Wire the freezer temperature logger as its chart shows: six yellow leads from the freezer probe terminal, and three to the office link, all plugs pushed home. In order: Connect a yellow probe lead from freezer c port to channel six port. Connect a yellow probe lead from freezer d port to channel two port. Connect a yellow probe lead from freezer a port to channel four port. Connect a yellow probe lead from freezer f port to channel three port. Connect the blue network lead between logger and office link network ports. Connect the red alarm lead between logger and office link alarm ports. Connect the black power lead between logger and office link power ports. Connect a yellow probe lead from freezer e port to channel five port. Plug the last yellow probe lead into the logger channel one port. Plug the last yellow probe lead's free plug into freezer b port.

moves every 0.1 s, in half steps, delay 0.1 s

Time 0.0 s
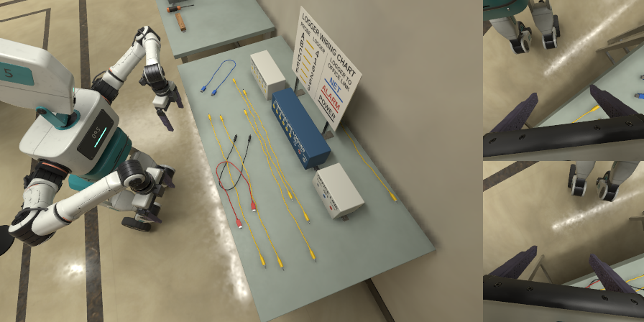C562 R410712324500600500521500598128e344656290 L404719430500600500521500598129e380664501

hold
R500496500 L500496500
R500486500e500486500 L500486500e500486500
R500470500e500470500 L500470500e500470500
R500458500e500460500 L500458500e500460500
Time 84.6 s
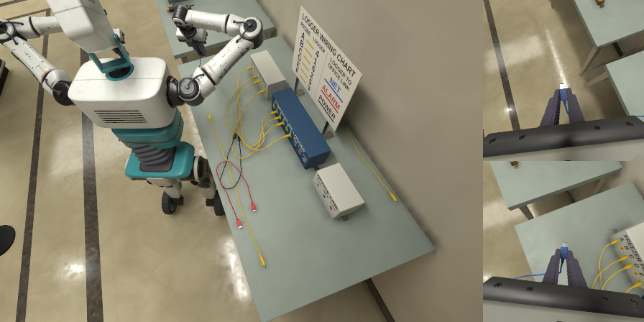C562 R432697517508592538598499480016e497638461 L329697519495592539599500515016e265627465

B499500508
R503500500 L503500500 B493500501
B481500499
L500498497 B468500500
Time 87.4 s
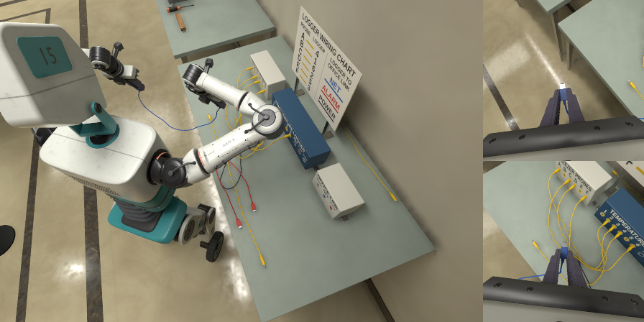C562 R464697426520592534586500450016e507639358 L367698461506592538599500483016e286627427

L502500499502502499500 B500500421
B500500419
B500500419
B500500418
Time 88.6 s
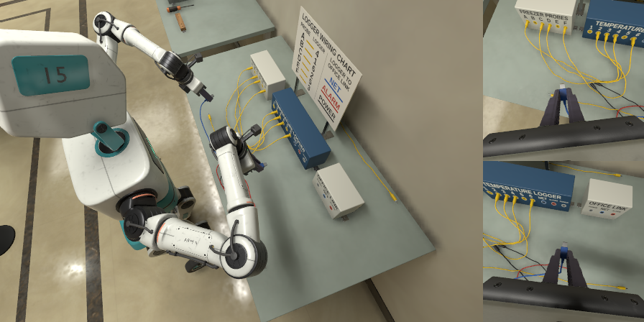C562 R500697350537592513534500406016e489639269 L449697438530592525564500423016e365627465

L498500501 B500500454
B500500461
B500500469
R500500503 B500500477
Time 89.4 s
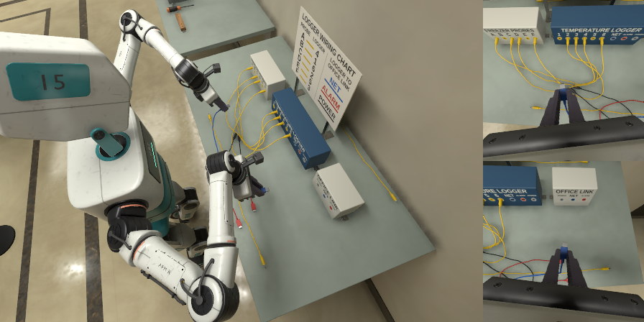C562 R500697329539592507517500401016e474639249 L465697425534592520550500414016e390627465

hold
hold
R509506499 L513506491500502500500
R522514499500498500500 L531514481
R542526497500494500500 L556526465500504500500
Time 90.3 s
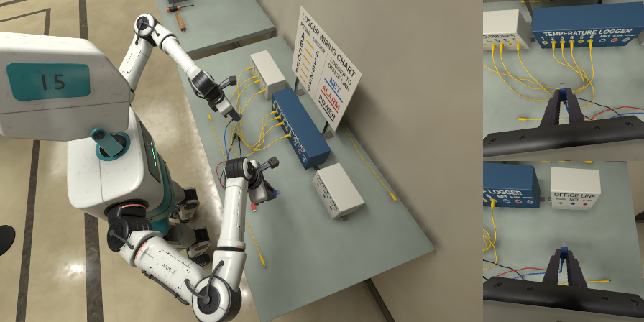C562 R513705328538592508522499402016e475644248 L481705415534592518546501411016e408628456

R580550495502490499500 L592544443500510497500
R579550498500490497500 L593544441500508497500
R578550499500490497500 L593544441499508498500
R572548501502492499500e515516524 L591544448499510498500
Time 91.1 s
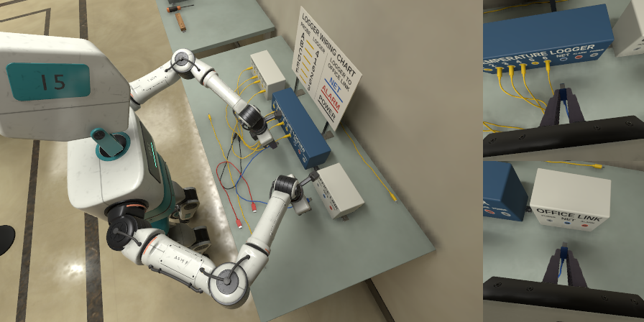C562 R545727328536592513534500406016e481655256 L519725392536592514535501406016e438644428

R520522508 L531532510
R508510504 L516516508
hold
hold
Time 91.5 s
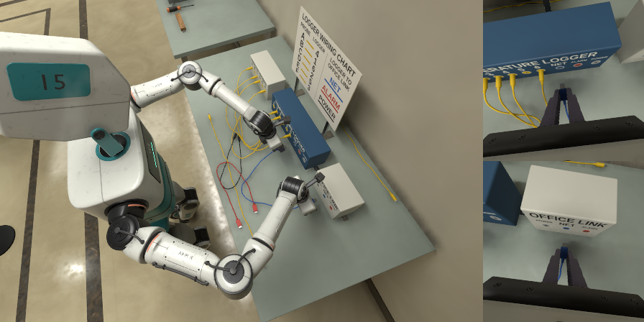C562 R550733329537592513534500406016e483657259 L527733393537592513534500406016e441651424

hold
R500500500
hold
L503500500
L510500503
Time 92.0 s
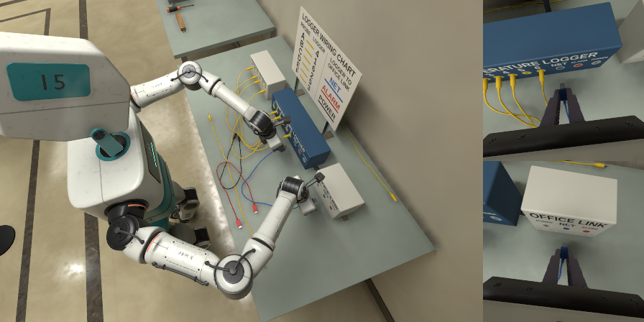C562 R550733329537592514534500406016e483657259 L527733393537592513534500406016e441651424

R507500503 L516500506
R515500507498498501500 L526500509
R525500512 L531500512
R535500515 L531498512
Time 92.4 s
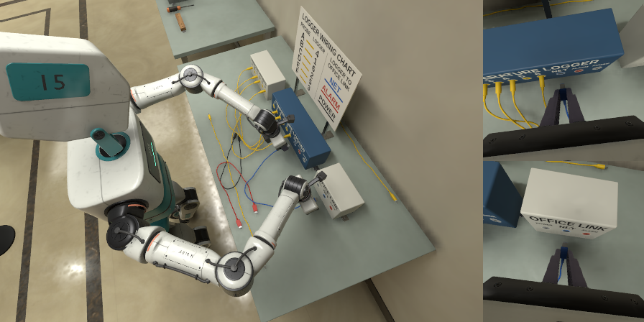C562 R552733330536592513534500406016e483658261 L531733395536592513534500406016e442653421

R533500516 L529498509
R527498510 L525498507
R523498508500500497500 L523500508
R523498508 L523500508
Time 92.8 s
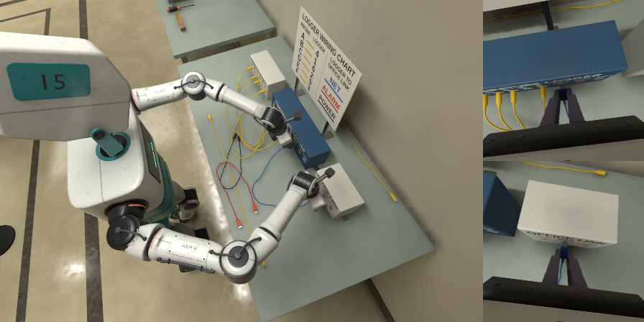C562 R558733333536592513534500406016e485659268 L537733397536592513534500406016e444657416

R524496510500500497500 L524496510500500497500
R526492509 L524492510501500494500
R527492510 L526492509
R524496510503500493500 L526494509503500493500
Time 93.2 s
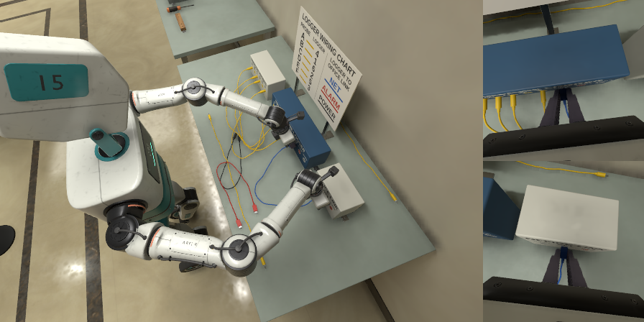C562 R561733334535593512534500406016e486660272 L539733398535593513534500406016e445660412

R524498510 L524496510
R527500510 L527500510
hold
R530498511 L530496511
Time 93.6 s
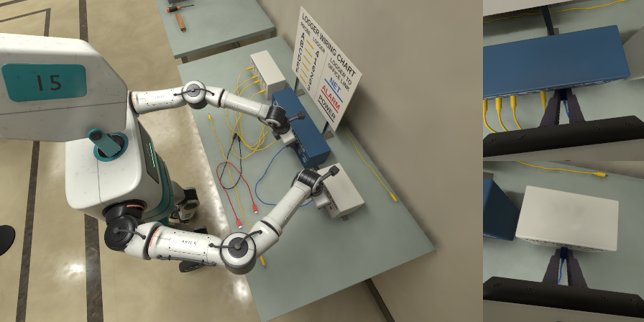C562 R561733334535593512534499406016e486660273 L539733398535593513534500406016e445661409

R523498508 L523496508
R512498504 L511498505503500493500
R507500503 L507498503
L505498504
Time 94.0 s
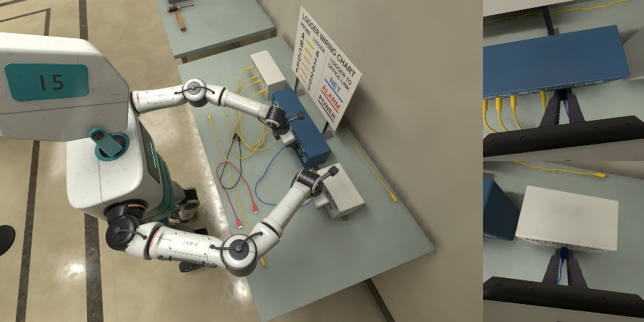C562 R561733334536592512534499406016e486660272 L539733398536592513534501406016e445660411

hold
R507498503502500499500
L507498503
hold
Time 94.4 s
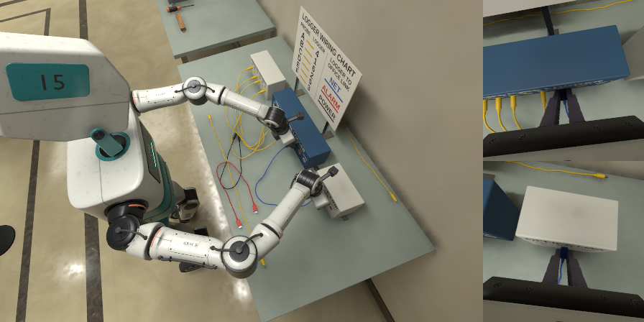C562 R561733334536592513534500406016e486660271 L539733398536592514534501406016e445659413

L504498502
R501500502 L500498500
R498500501500500497513 L497500500499500498513
hold
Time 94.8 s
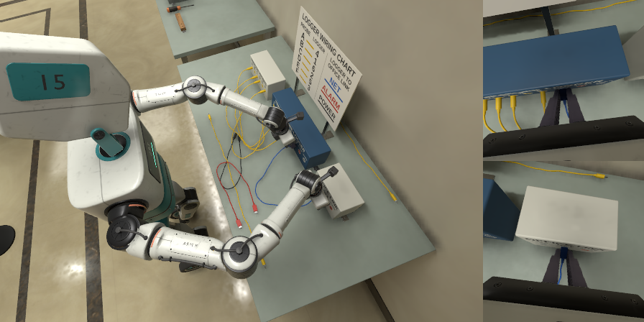C562 R561733334537592513534500406016e486659270 L539733398537592514534500406016e444659413

hold
hold
hold
hold
R496492498 L496492498
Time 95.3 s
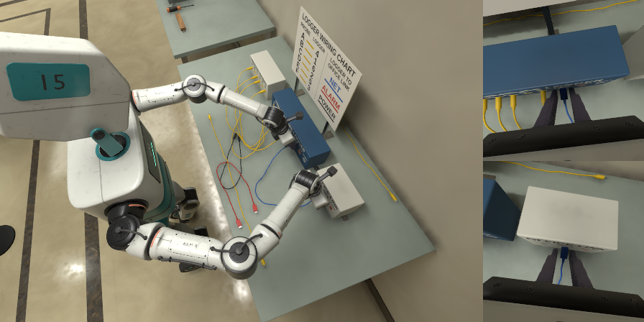C562 R561733334537592513534499406029e486659270 L539733398537592513534500406029e444658414

R489474495 L489476495
R475452486500504500500 L477456485500508500500
R455434471500510500500 L459440466500522497500
R434436451500522500500e474460432 L445448443501542494500
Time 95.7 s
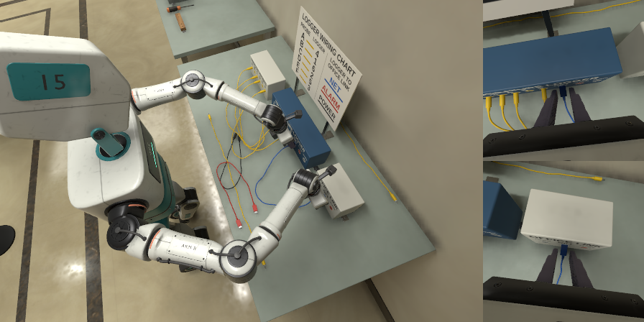C562 R558727333538592513533499406029e485657267 L537728396538592513532500405029e443654418

R416454430501536502500e468462427 L437474422501562492500
R407474417500546503500 L433498408500576490500e470480558
R403486412500550503500 L432510404497580490500e474498553
R402494410500550503500 L432516404496580491500e479518547
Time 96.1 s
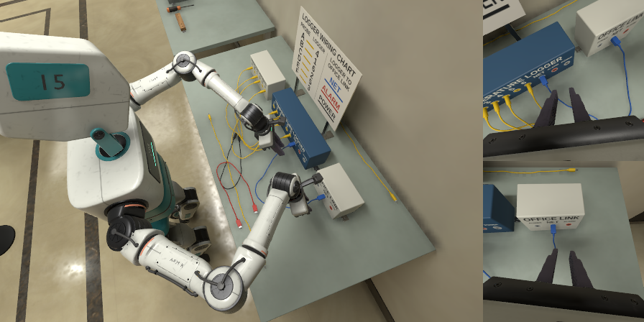C562 R541717319540592504510500400029e478649251 L523721380546589496490500401029e437645431

R402502410500550503500 L433520405493580490500e488532535
R402512410498550501500 L435526404491580491500
R403522412498550501500 L435530404491580491500
R406530412498548504500 L434534407490580493500
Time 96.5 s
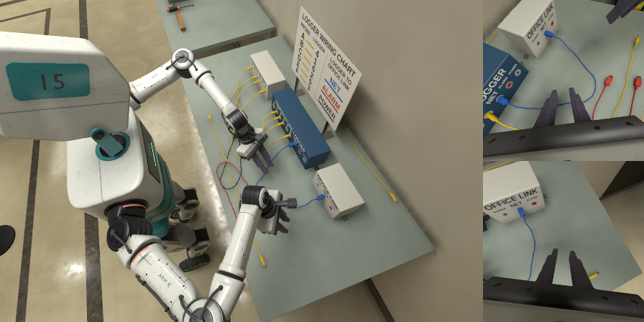C562 R519716300539592490473501404029e468650236 L509725360541585465435500424029e434651439

R409534417498546504500 L438536412489576495500
R424532431500540503500 L448532427490562497500
R446526452500528503500 L465522447493544497500
R472516474498516501500 L480514472496526498500
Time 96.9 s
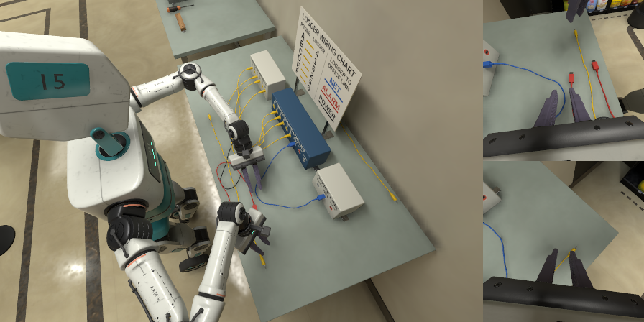C562 R501723283533592478443501418029e458656225 L495732341518580443405499468029e436666437

R489506488 L493506490
hold
L500500500
hold
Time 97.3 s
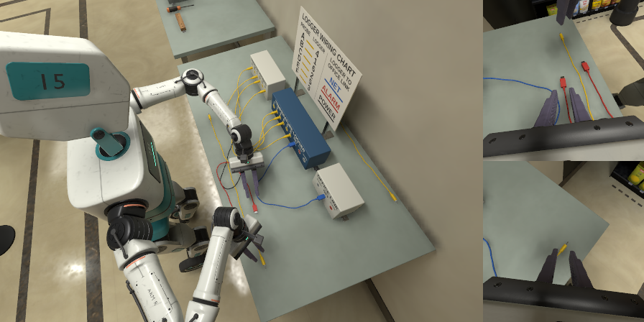C562 R497725279531592475437500422029e456657224 L493734337512579440402500480029e437669435

L501502492
L504506478
L507514461
L510526449500498500500
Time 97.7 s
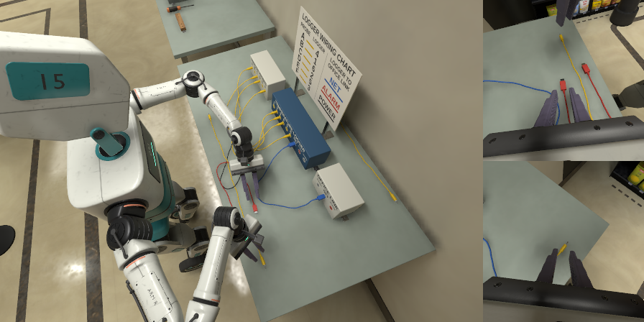C562 R497725279531592475437500422029e456657224 L493735334512579440402500480029e437670433

L510534456
L505534477
L501526494
L500514500
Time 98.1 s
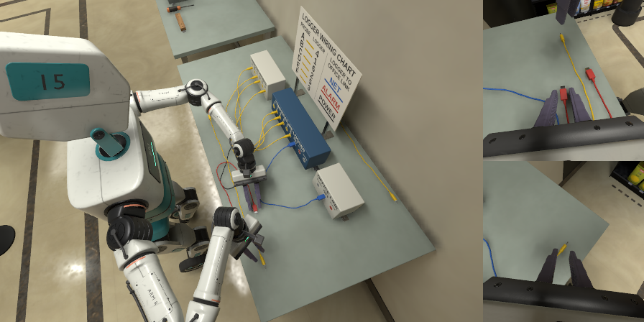C562 R497725279531592475437500422029e456657224 L495741327512579440402499479029e440673425

R500500500500500500516 L501506502500498500471
hold
hold
L500500500
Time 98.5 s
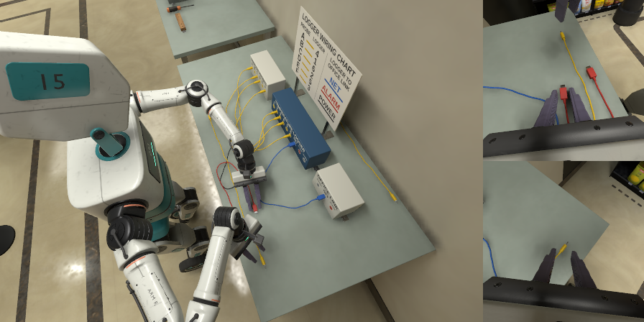C562 R497725279531592475437500422045e456657224 L495743327513579440402499478029e440675425

hold
hold
L498492501
L497476507
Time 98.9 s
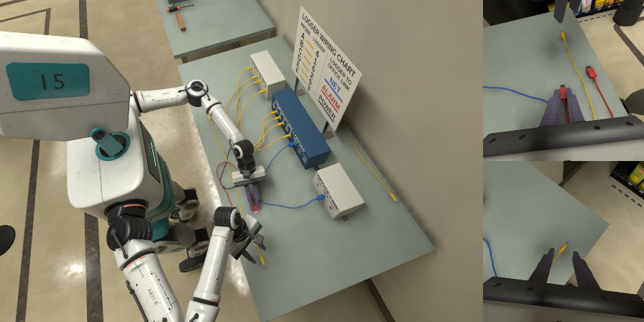C562 R497725279531592475437500422045e456657224 L495743327513579440402499478016e440674425

L499450516
L498424528
R494498509502500503500 L505422548
R485498523506500508500 L513444574
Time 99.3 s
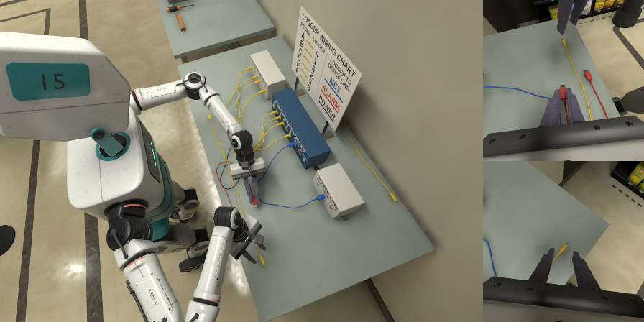C562 R497725279530592475437500422045e456657224 L494730331514579440403500478016e439669429

R471498545508500511500 L518470578500502500500
R453498572512500516500e538476537 L516490560
R440504592510500515500 L510502535e490494517
R434512601506500508500 L505502514e498496504
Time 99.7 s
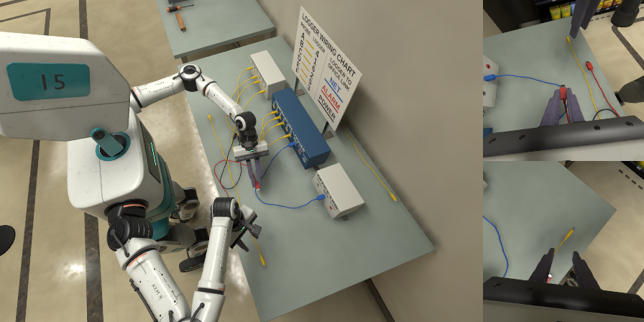C562 R489724292522596482437499422045e461654228 L498725346513579440402500478016e435666438

R433522599499500498500 Le498500501
R439530590492500489500
R450532572490500485500
R467524550492500489500
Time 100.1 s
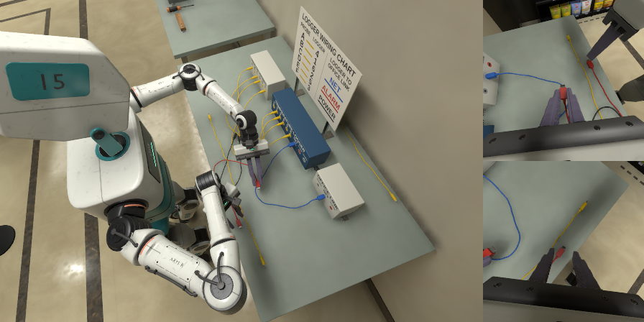C562 R475729312525594479438499422045e479649252 L498725347513579440402500478016e435666439

R482514527495500493500
R493506510
hold
hold
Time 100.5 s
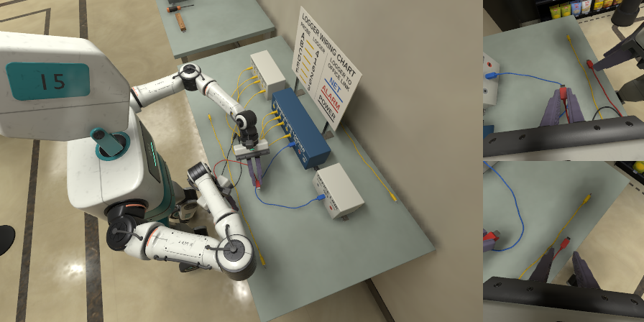C562 R472732317530592475437499422045e485650269 L498725346513579440402500478016e435666439

R511506492500500500495
R522516482500498500500
R528532478500496500500
R530544476500494500500
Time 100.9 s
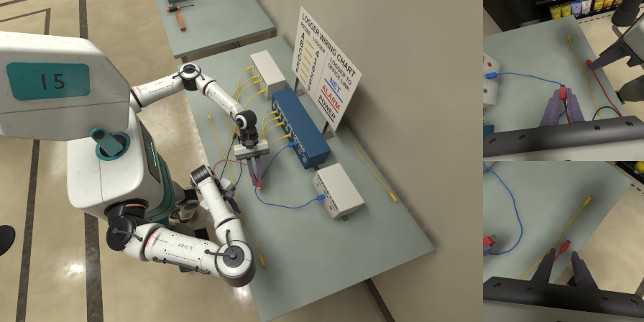C562 R475734315530592476438499421040e484651266 L498725347513579440402500478016e435666439

R518542485
R507534495
R502520499 L498500501
R500510500500500500460
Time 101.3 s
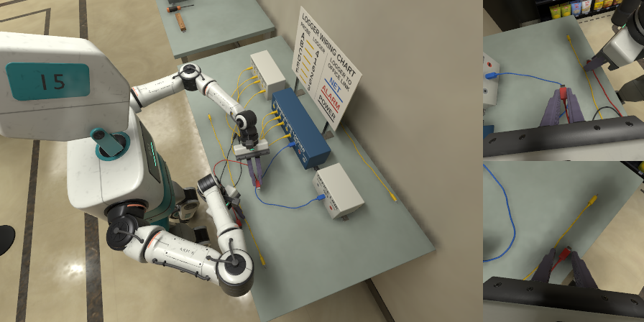C562 R478743312530592476440499420040e483656262 L498725346513579440402500478016e435666439

hold
hold
hold
hold
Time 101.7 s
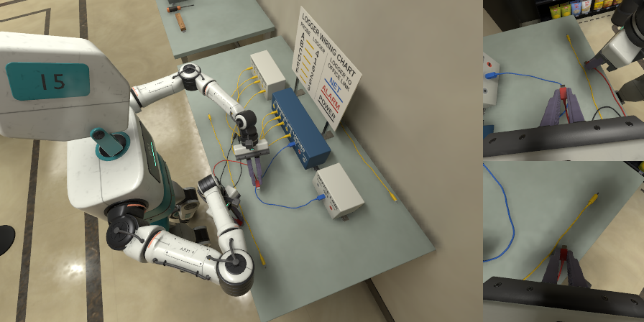C562 R478744312530592476440499420016e483657262 L498725347513579440402500478016e435666439

hold
R500496500 L501500502500498500500
R497482502 L506496505500490500500
R495462506 L513492515500480500500
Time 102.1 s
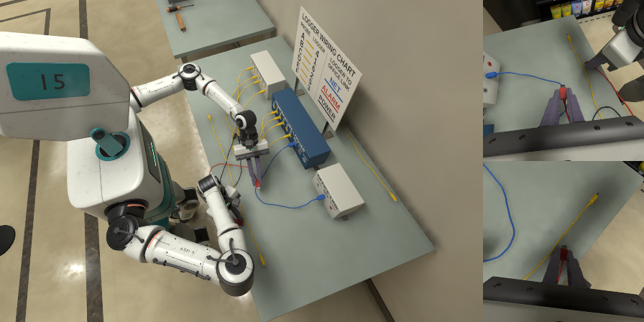C562 R478743312530592476440499420016e483657262 L498725347514579440403500477016e435666439

R505434511502494499500e493458493 L524484527500464500500
R525414512500484500500e485448479 L535480539500448500500
R557420508500472500500e476460456 L541476547500436500500
R591438504500462500500e470474443 L543478550500430500500
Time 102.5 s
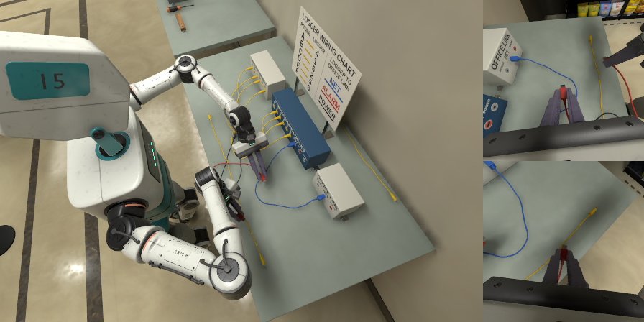C562 R480730314532592478445500417016e482649259 L503722352529579446412500453016e432660443

R612456502500456500500 L546482551500428500500
R619468502500452497500 L546486551500428500500
R623478501500450497500 L546492551500428500500
R623488501500450497500 L547498553500426500500
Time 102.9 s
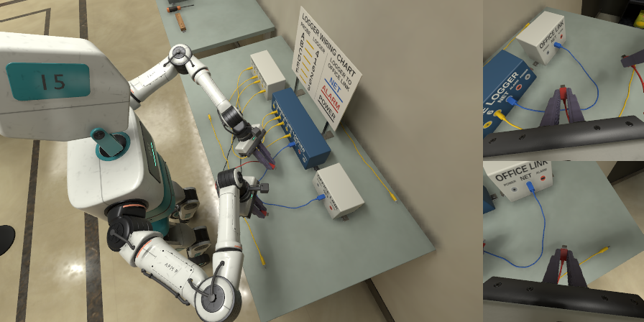C562 R506719315537593491478500403016e475646248 L514718365554579471453500412016e431647442

R623504501500450497500e492512481 L548508554500426500500e527490449
R622516499500450497500e498514494 L547516553500428500500e532500441
R616528501502452499500e507518507 L549526551500430500500e534516434
R608538504502458499500 L549536549500438500500e535528431
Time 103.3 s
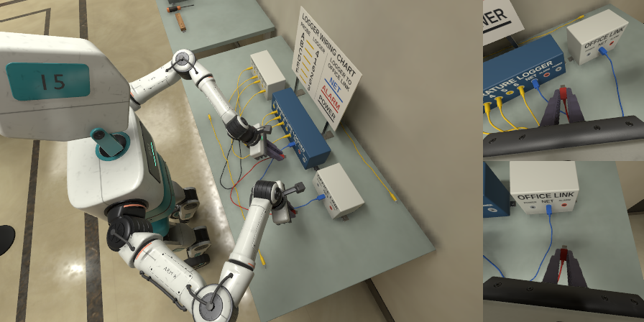C562 R532720315537593505514500401016e474649244 L525720376561579503505500400016e437645431

R595546509500470497500 L551542540500456500500
R575552513500482497500 L546548531500476500500
R552548515499490498500 L535542519499490498500
R534538513 L524528510
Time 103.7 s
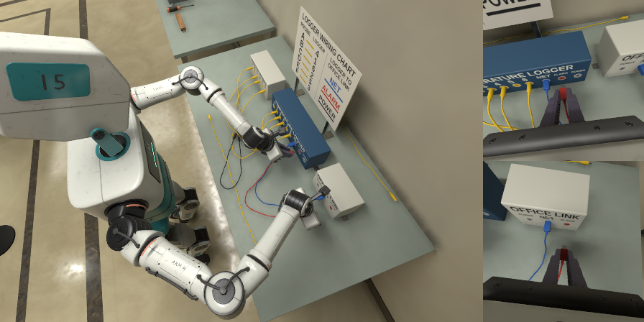C562 R551729316535593513533501406016e478654250 L535729384557579521534500406016e443653419

R516522508 L512514504
hold
hold
hold
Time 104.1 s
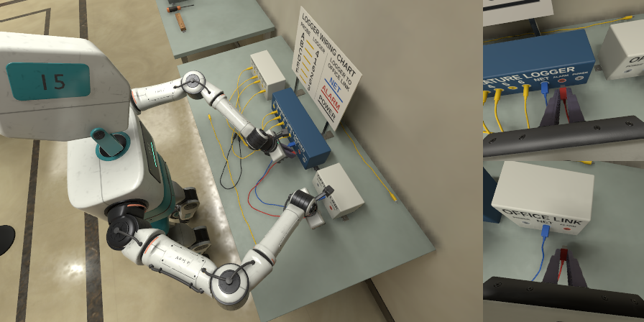C562 R554733318536592513534500406016e480656254 L538732385558579520534500406016e443656417

hold
R507500503
R513498505502500499500
R523498508502500496500
R531498512
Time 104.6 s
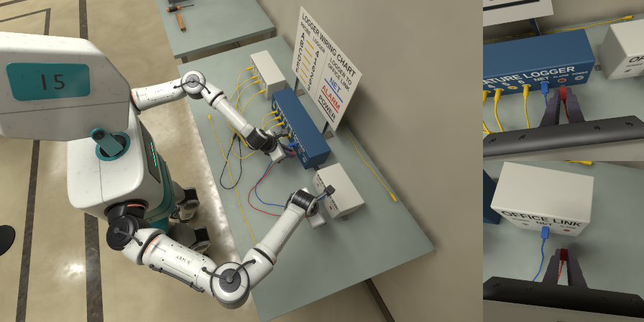C562 R556733318536592513534500406016e481657255 L538732385558579520534500406016e443656417

R534496513500500497500 L507500503
R531494512500500497500 L515500507500498500500
R526498509500500497500 L517500507
R520500508500500497500 L517500507502500499500
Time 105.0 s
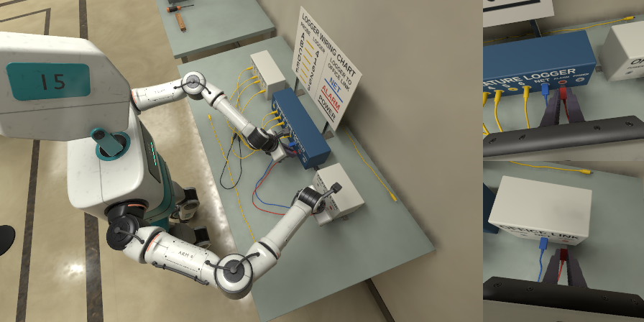C562 R562732321538591514534500406016e483658260 L539732386558579521534500406016e444657416

R519500506 L517498507
R519494506 L520498508
R523492508502500496500 L524496510500500497500
R526490509 L525492512
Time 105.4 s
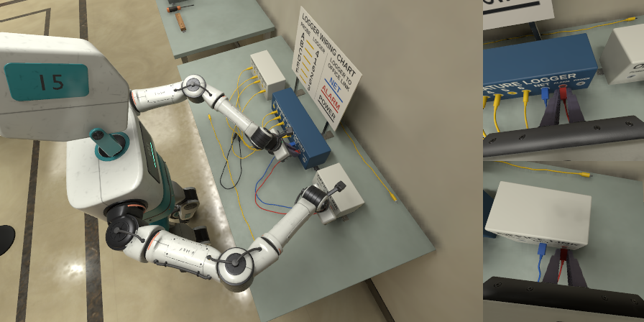C562 R565733322537592514534500406016e484659264 L542732386557579521534500406016e444658414

R527492510 L528494512503500493500
R527494510 L528498512
R526496509 L524500510
R527498510503500490500 L525502512
